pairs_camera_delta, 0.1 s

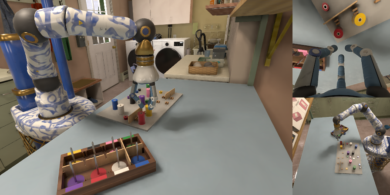R 4 25 604, 4 92 39, 100 -6 2, 24, tips 0 -20 147, 17 10 147, -17 10 147. Base. Camera 365, -5 -92 -39

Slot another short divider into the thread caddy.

position x=+22 y=-17 z=+44 rotation rx=+0.8 ry=+6.5 rz=+2.6 thumb thumb_x=+0 thumb_y=+0 thumb_z=-1 index index_x=+0 index_y=+0 index_z=+0 middle middle_x=+0 middle_y=+0 middle_z=+0 | base forward=+0 left=+0 turn_left=+0.0
